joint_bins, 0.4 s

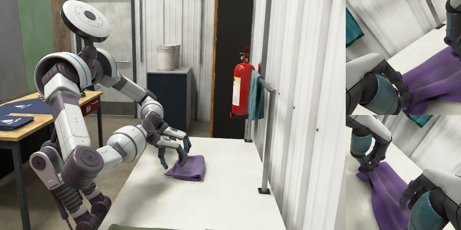R joints 64 49 -76 133 11 -68 61, 532 -39 855, 17 6 -98, 89 41 18, 56, tips 20 20 152, 31 96 155, 5 96 155. L joints 59 53 -75 133 -3 -79 82, 562 137 842, 27 1 -96, -96 -1 -27, 0, tips 22 -56 151, 33 -65 154, 6 -65 152. Torso joints 490. Base. Camera 739 -1475 1502, -14 96 -26, 99 15 0

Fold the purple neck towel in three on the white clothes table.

148 137 116 122 170 167 79 117 129 129 129 127 128 127 129 127 127 128 128 128 128 128 128 128 0 128 128 128 128 128 128 128 128 128 128 128 128 128
